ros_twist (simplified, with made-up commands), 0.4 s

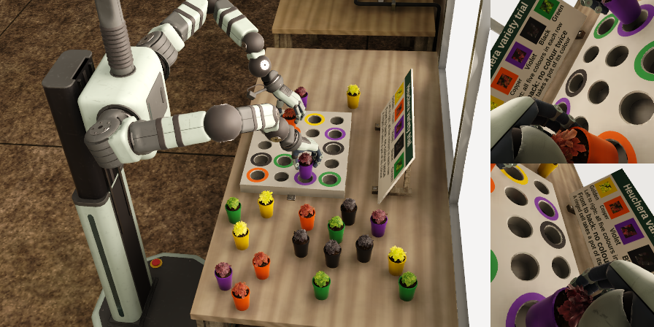R 522 78 92, 0 0 -100, 80 60 0, 38, tips 13 13 105, 18 64 105, 3 63 105, -10 58 102. L 450 293 91, 0 6 -100, -97 25 2, 38, tips 13 -12 105, 18 -63 105, 3 -63 105, -10 -58 102. Base. Camera 692 -1399 1370, -18 74 -65, 98 17 -8

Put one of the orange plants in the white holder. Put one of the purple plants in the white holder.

right_twist: {linear: {x: -0.001, y: 0.001, z: -0.079}, angular: {x: 0.00, y: 0.00, z: 0.00}}
right_gripper: {position: 0.024}
right_thumb: {thumb_x: 0.000, thumb_y: 0.000, thumb_z: 0.000}
right_index: {index_x: 0.000, index_y: 0.000, index_z: 0.000}
right_middle: {middle_x: 0.000, middle_y: 0.000, middle_z: 0.000}
right_ring: {ring_x: 0.000, ring_y: 0.000, ring_z: 0.000}
left_twist: {linear: {x: 0.000, y: 0.001, z: -0.076}, angular: {x: 0.02, y: 0.00, z: 0.00}}
left_gripper: {position: 0.023}
left_thumb: {thumb_x: 0.000, thumb_y: 0.000, thumb_z: 0.000}
left_index: {index_x: 0.000, index_y: 0.000, index_z: 0.000}
left_middle: {middle_x: 0.000, middle_y: 0.000, middle_z: 0.000}
left_ring: {ring_x: 0.000, ring_y: 0.000, ring_z: 0.000}
cmd_vel: {linear: {x: 0.000, y: 0.000}, angular: {z: 0.000}}
